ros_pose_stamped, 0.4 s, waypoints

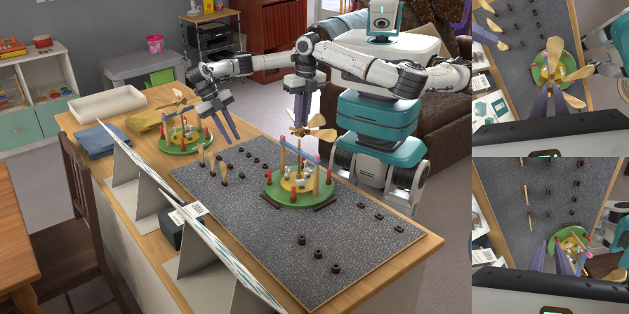R 500 -322 201, -12 40 -91, -89 36 28, 22. L 397 -105 279, 7 -5 -100, -92 39 -8, 15. Base. Camera 1406 550 889, -62 -59 -52, -66 75 -7
right_pose: {position: {x: 0.4995, y: -0.3221, z: 0.2012}, orientation: {x: -0.525, y: 0.824, z: 0.206, w: 0.057}}
right_gripper: {position: 0.0221}
left_pose: {position: {x: 0.3974, y: -0.1055, z: 0.2791}, orientation: {x: -0.550, y: 0.834, z: -0.038, w: 0.016}}
left_gripper: {position: 0.0147}
base: {forward: 0.0000, left: 0.0000, turn_left: 0.000}

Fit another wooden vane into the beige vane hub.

right_pose: {position: {x: 0.5297, y: -0.3395, z: 0.1621}, orientation: {x: -0.583, y: 0.810, z: 0.068, w: 0.019}}
left_pose: {position: {x: 0.3974, y: -0.1064, z: 0.2798}, orientation: {x: -0.454, y: 0.889, z: -0.043, w: 0.027}}
left_gripper: {position: 0.0003}
